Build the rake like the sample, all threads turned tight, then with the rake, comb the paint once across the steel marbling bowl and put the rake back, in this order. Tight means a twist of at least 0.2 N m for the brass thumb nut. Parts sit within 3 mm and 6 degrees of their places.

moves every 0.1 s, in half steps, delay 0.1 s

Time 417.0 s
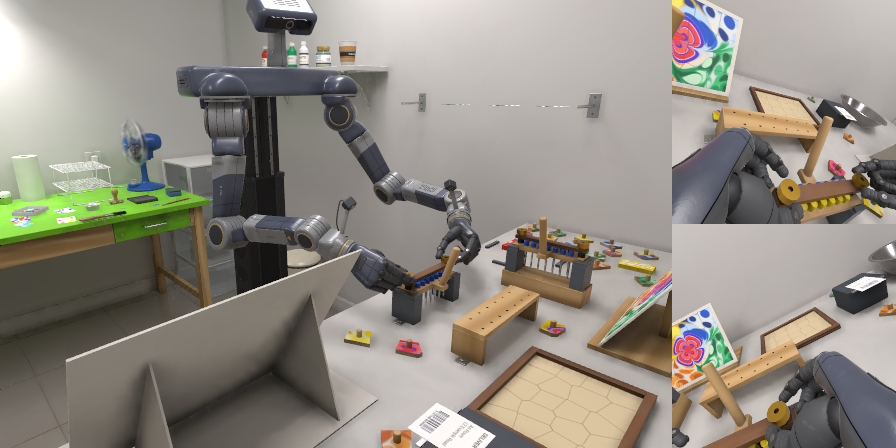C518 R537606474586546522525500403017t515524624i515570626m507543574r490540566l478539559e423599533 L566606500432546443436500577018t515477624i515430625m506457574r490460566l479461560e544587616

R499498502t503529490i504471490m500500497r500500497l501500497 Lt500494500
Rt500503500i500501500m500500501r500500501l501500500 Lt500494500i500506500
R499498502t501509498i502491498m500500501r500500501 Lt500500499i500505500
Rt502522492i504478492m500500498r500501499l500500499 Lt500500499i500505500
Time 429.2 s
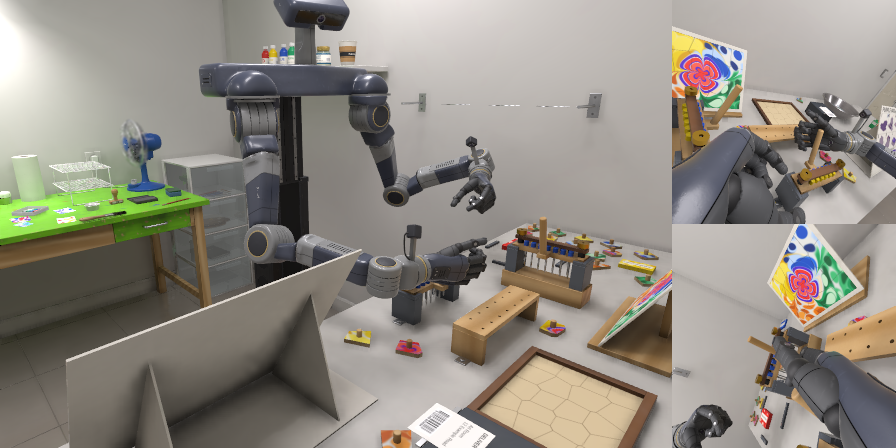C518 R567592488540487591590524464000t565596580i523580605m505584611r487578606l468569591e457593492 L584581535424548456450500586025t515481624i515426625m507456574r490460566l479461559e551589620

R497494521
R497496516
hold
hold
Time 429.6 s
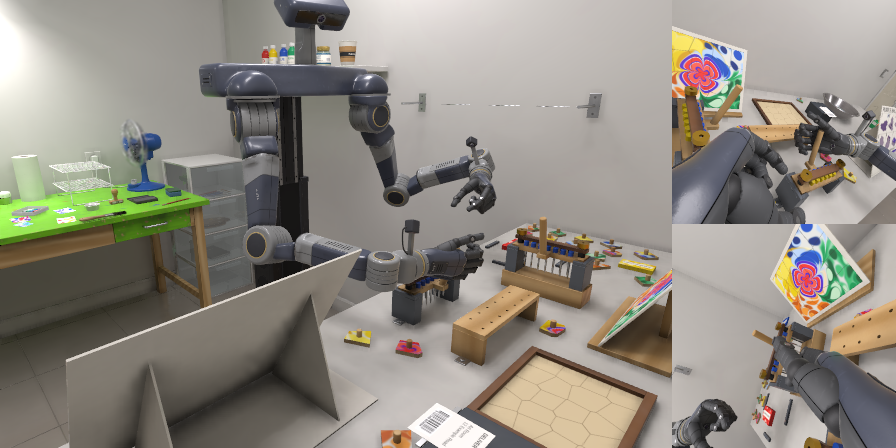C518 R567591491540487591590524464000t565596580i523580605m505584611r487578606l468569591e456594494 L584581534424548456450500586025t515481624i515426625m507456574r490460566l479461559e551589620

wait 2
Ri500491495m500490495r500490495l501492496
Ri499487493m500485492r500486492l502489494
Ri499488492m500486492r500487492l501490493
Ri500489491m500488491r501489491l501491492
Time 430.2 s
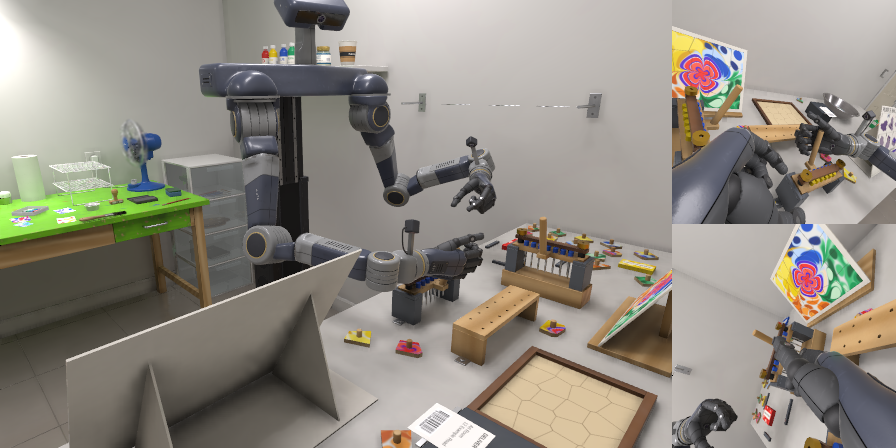C518 R567591491540487591590524464000t565596580i522568598m505571604r487566598l470559585e456594494 L584581534424548456450500586025t515481624i515426625m507456574r490460566l479461559e551589620

Ri500491491m500490490r501490490l501493491
Ri500492490m500491489r500491490l501494491
Ri500493490m500492489r500493489l500495491
Ri500494490m500493489r500494489l500496491
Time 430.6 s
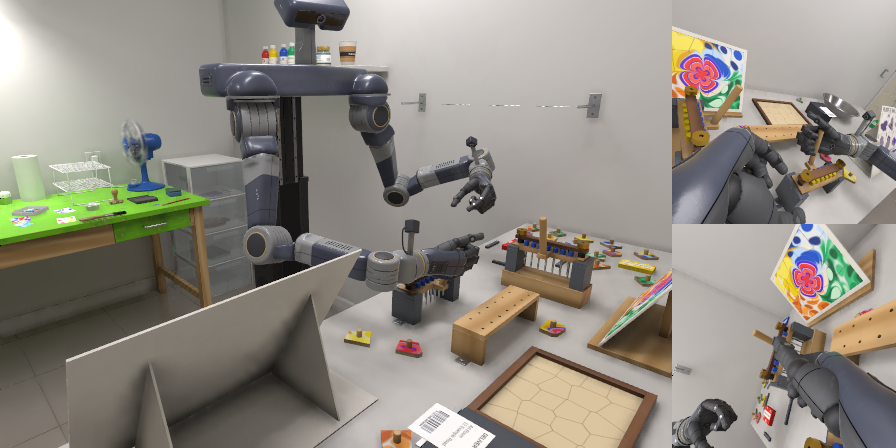C518 R567591491540487591590524464000t565596580i522557586m504559590r488554585l471550573e456594494 L584581534424548456450500586025t515481624i515426625m507456574r490460566l479461559e551589620

Ri500494490m501493488r500494489l500496491
Ri500494489m500493488r500494488l500496491
Ri500495489m500494488r500495488l500496491
Ri500500501m500500501r500500501l500500501
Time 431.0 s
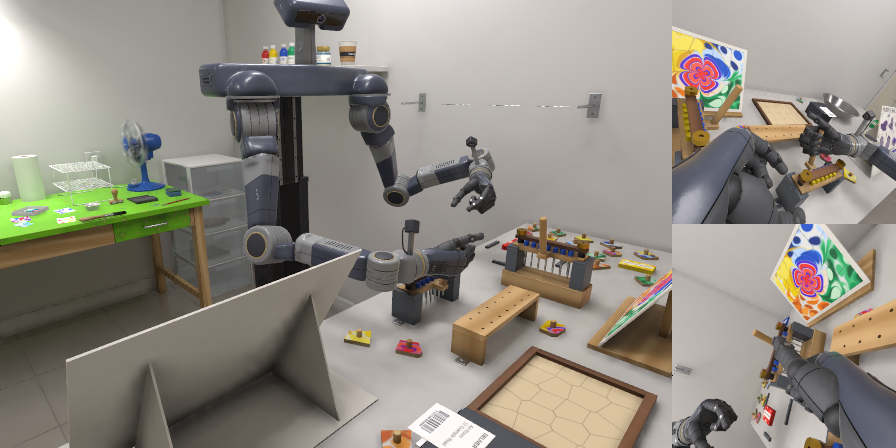C518 R567591491540487591590524464000t565596580i522550572m505550575r488547570l471545562e456594494 L584581534424548456450500586025t515481624i515426625m507456574r490460566l479461559e551589620

Rt498501500i500501500m500501500r500501500l501500500
Rt497502500i500500499m500500499r500500499
Rt496502499i500500499m500500498r500500499l500500499
Ri500500498m500500498r500500498
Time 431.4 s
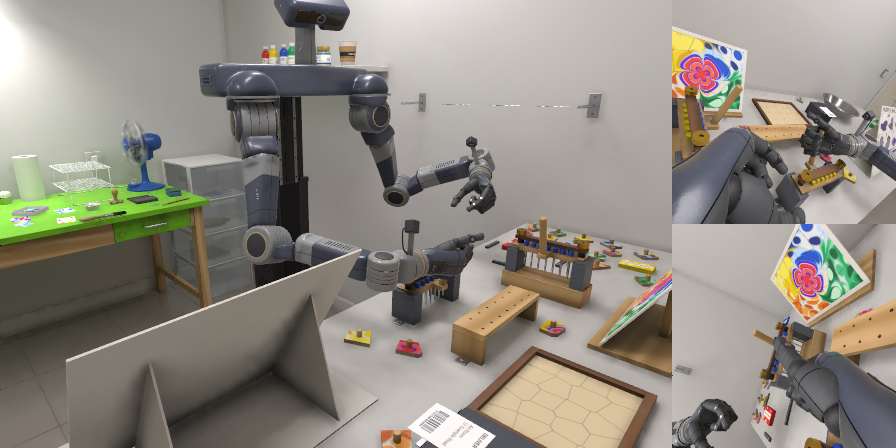C518 R567591491540487591590524464000t561598579i522550572m505550574r488547570l471545563e456594494 L584581534424548456450500586025t515481624i515426625m507456574r490460566l479461559e551589620

Ri500500498m500500498
R497498501t497501499m500500497r500500498l500500499
Rt496502499i500500497m500500497r500500498
Rt496502499m500500497r500500498
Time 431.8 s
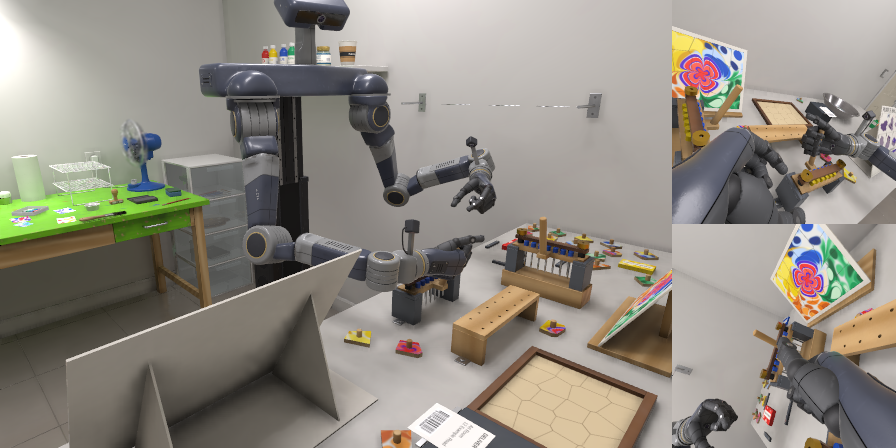C518 R567591491540487591590524464000t557599578i522550568m505550571r488547567l471545563e456594494 L584581534424548456450500586025t515481624i515426625m507456574r490460566l479461559e551589620

Rt497501500i500500497m500500497r500500498l500500499
Rm500500497r500500498
Rt498500500i500500498m500500497r500500498
Ri500500498m500500497r500500498l500500499
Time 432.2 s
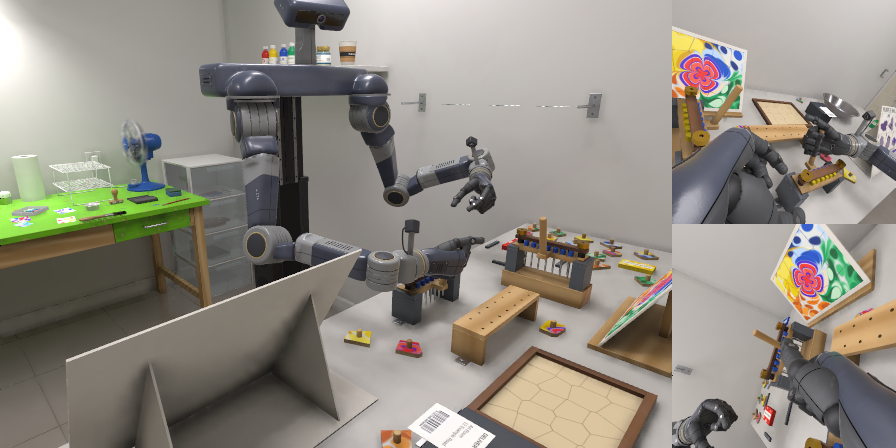C518 R567591491540487591590524464000t555600578i522550566m505550568r488547565l471545562e456594494 L584581534424548456450500586025t515481624i515426625m507456574r490460566l479461559e551589620

Ri500500498m500500497r500500498
Ri500500498r500500498
Ri501500498m500500497r500500498l500500499
Ri501500498r500500498
Ri500500498r500500498l500500499
Ri500500498m500500497r500500498
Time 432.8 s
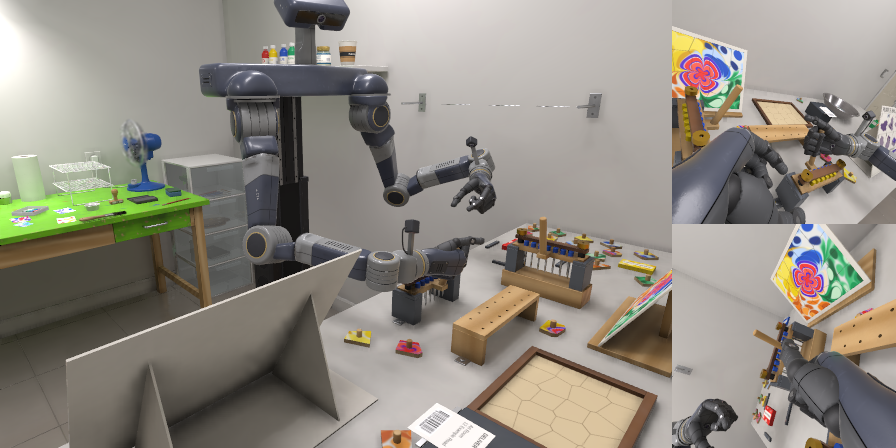C518 R567591491540487591590524464000t554600578i523549564m505550565r488547563l471544561e456594494 L584581535424548456450500586025t515481624i515426625m507456574r490460566l479461559e551589620

R496500498i500500498r500500498l500500499
Ri500500498r500500498
Ri500500498m500500497r500500498l500500499
Ri500500498
Ri500500498r500500498l500500499
R496496498i500500498
R496488498i500500498m500501497r500500498
R496480498i500500498r500500498l500500499
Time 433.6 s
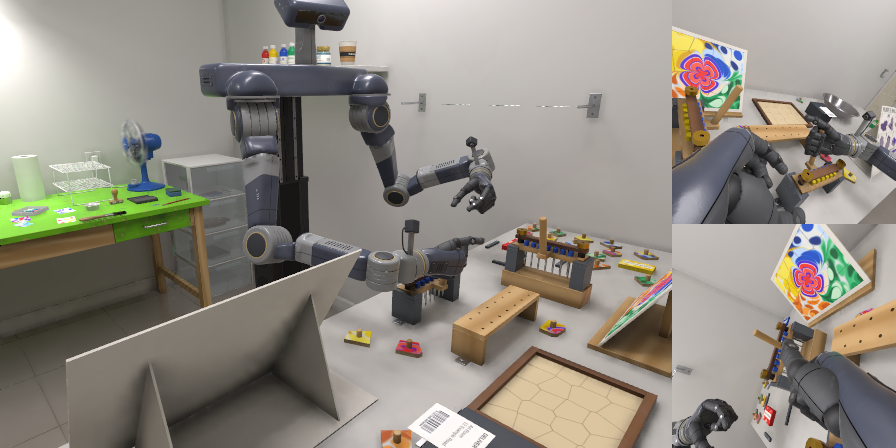C518 R567591491540487591590524464000t554600578i523548562m505549563r488545561l471544560e456594494 L584581535424548456450500586025t515481624i515426625m507456574r490460566l479461559e551589620

R498476499497504501500
R501466498497510503500i500501497m500501497r500500498
R505452498495516506500l500500499
R509440500494522508500i500501498m500501497r500501498
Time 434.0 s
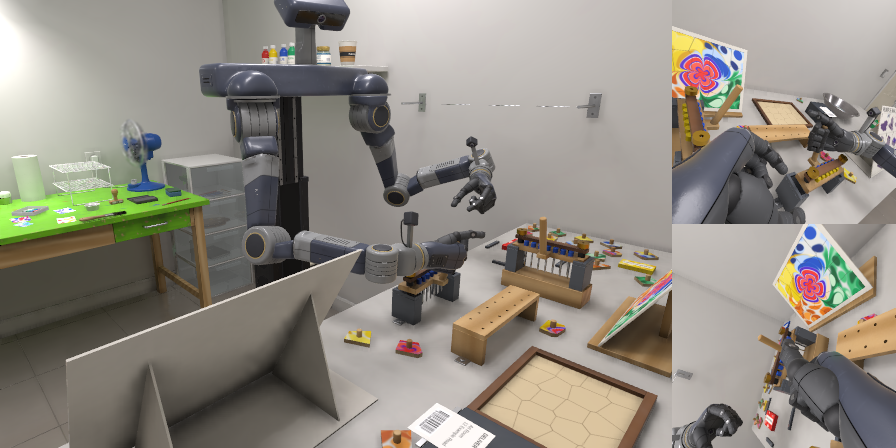C518 R568583490546489588587524457000t554600578i523547561m505548562r488544559l471544560e454594495 L584581534424548456450500586025t515481624i515426625m507456574r490460566l479461559e551589620

R512432499494526508500i500501497l500500499e487502499
R503428488494530508500m500501497r500501498e486500496
R484426473495532506500e486502502
R464430458497530503500i500501497m500501497l500500499e484502506
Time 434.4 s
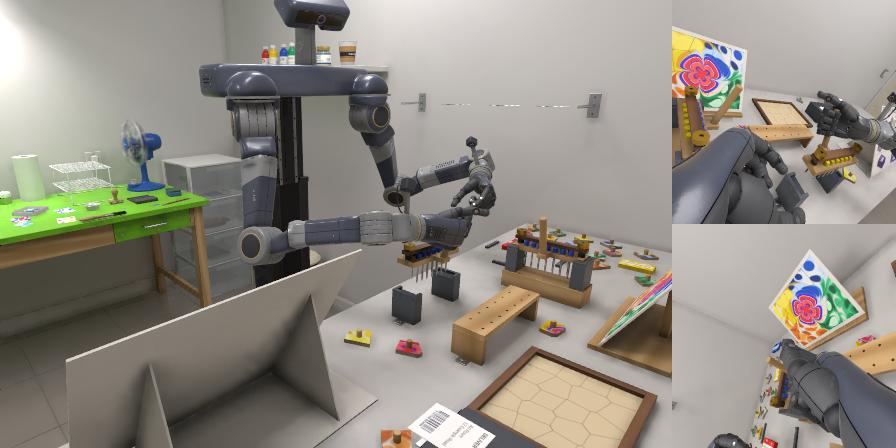C518 R570569487565495576574526438000t554600578i522546560m505547561r488544558l471544559e451595496 L584581534424548456450500586025t515481624i515426625m507456574r490460566l479461559e551589620

R447440443499524502500r500501498e482502505
R438446437502522501500e483502503
R436448438502520501500m500501497l500500499
R436448438499520502500i501501497r499501498
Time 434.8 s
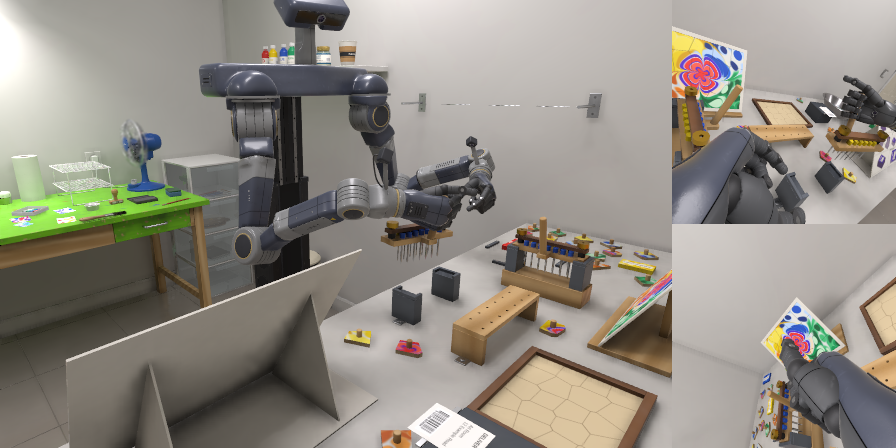C518 R560558475576495565563526427000t554600578i522546559m505546561r488544558l471544559e447596498 L584581534424548456450500586025t515481624i515426625m507456574r490460566l479461559e551590620

R436448438499520502500
R437448436500520500500m500502497l500500499
R437446436500520500500r500501498
R436446438500520500500i500501497m500502497
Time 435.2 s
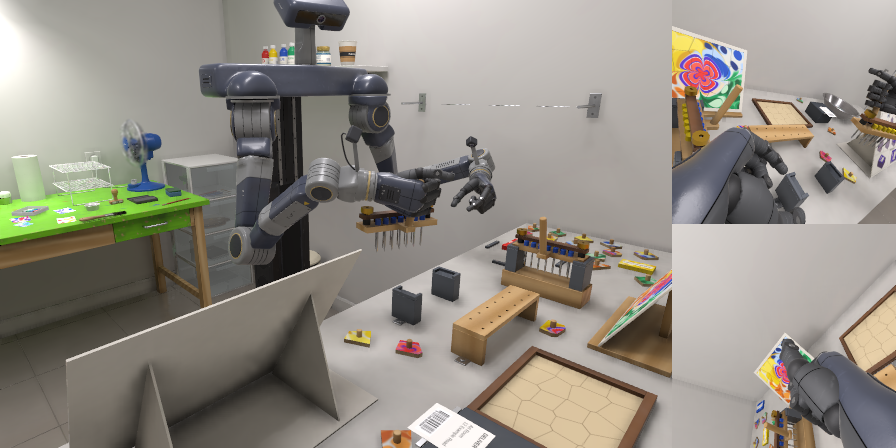C518 R545546458586496550549526417000t554600578i523545558m505546560r488543557l471544558e445595495 L584581534424548456450500586025t515481624i515426625m507456574r490460566l479461559e551590620

R436448438499520502500e483484466
R437448436499520502500r500501498l500500499e481482460
R438448439500520500500m500502497e483480459
R438448439500522500500r500501498e483478459
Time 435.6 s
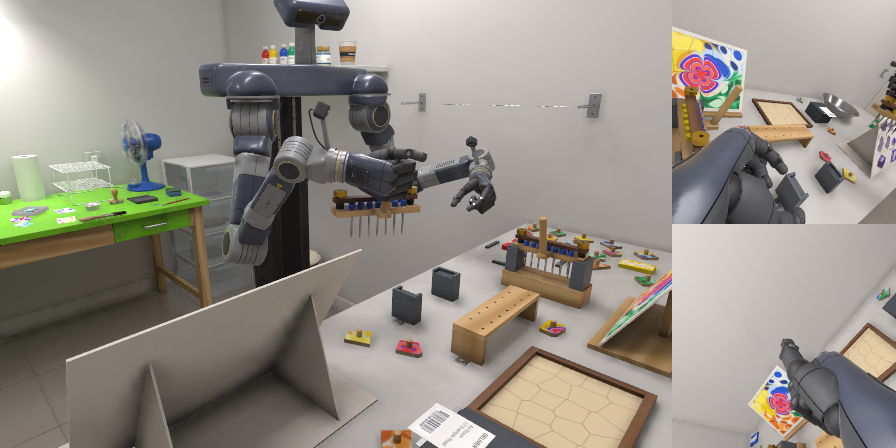C518 R533536445592496538538526411000t554600578i523544557m505545559r488543556l471543558e441591487 L583581534424548456450500586025t515481624i515426625m507456574r490460566l479461559e551590620

R438446439501522503500r500501498
R438446439501520503500m500502497l500500499
R438448437500520500500r500501498
R439450440500522500500r500501498
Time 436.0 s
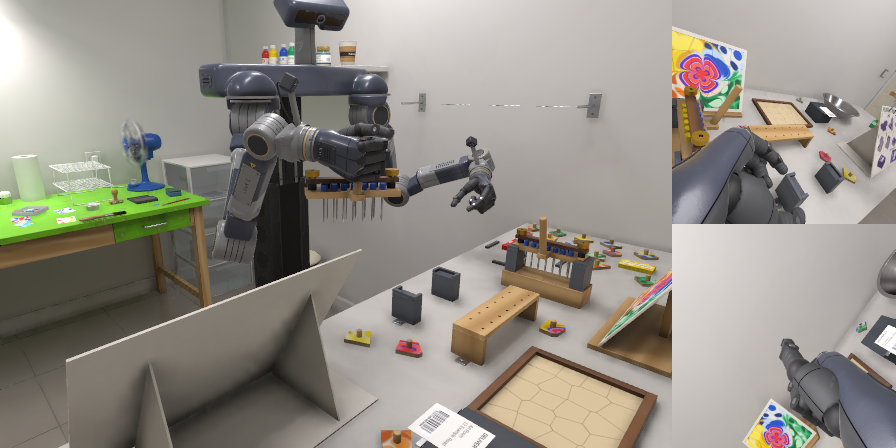C518 R520525431597496523523526406000t554600578i523544557m505545559r488542555l471543558e438585478 L583581534424548456450500586025t515481624i515426625m507456574r490460566l479461559e551590620

R442452443500520500500m500502497
R450456451500516500500r500501498e480468467
R462466463502514501500l500500499e481472474
R475478478501510503500m500502497r500501498
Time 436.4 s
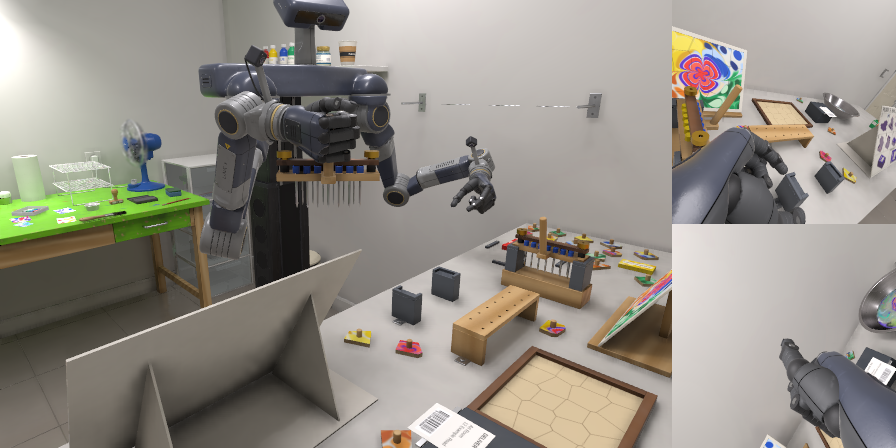C518 R508514417600495508509526404000t554600578i523544557m505545559r488542554l471543557e434579472 L583581534424548456450500586025t515481624i515426625m507456574r490460566l479461559e551589620

R488490492
Rr500501498
hold
Rm500502497r500501498l500500499
hold
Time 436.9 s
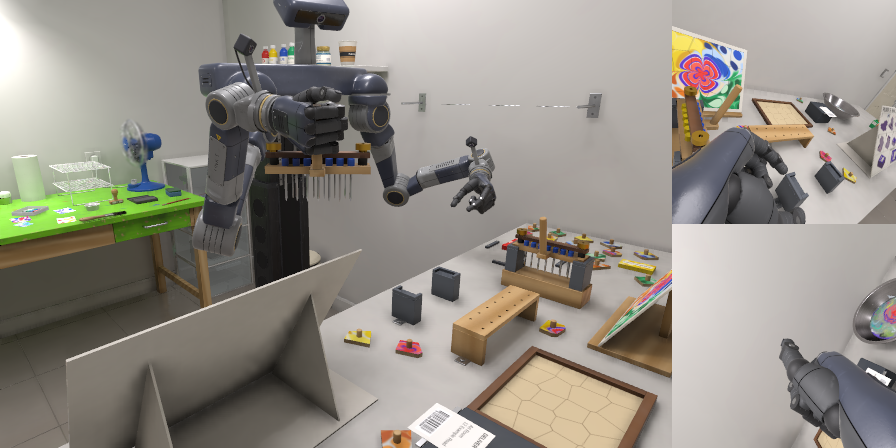C518 R507514416600496506507526404000t554600578i523544557m505545559r488541553l471543557e433578471 L583581534424548456450500586025t515481624i515426625m507456574r490460566l479461559e551589620

R499498502502500501500r500501498
R500498504
Rm500502497
R500498504r499501498
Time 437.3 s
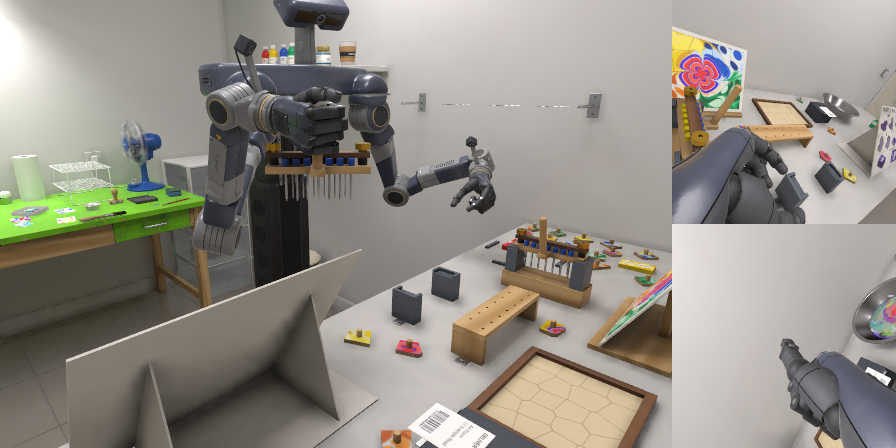C518 R507514416600496506507526404000t554600578i523544557m505544558r488541551l471542557e433578471 L583581534424548456450500586025t515481624i515426625m507456574r490460566l479461559e551589620

hold
Rm500502497
Rr500501498
B500498501
Rm500503497 B499494504
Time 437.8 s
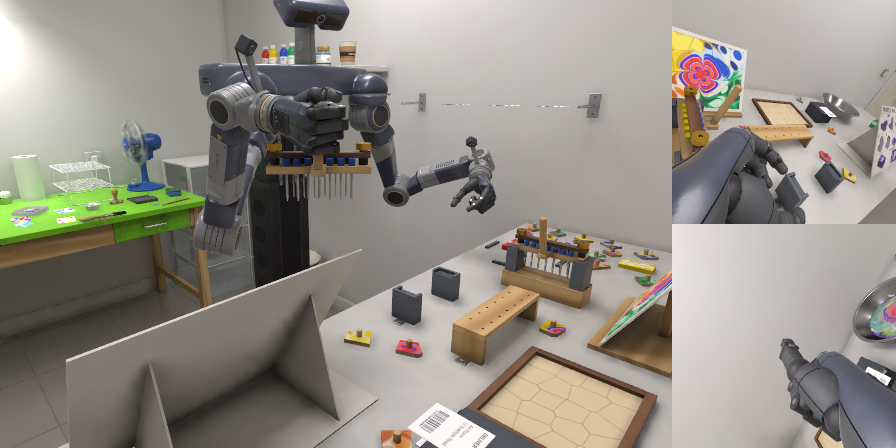C518 R507514416600496506507526404000t554600578i523544557m505544558r487541549l471542557e433578471 L583581534424548456449500586025t515481624i515426625m507456574r490460566l479461559e551589620

Rr500501498 B497488507
B496483509
B495478512
Rr500501498 B494474515
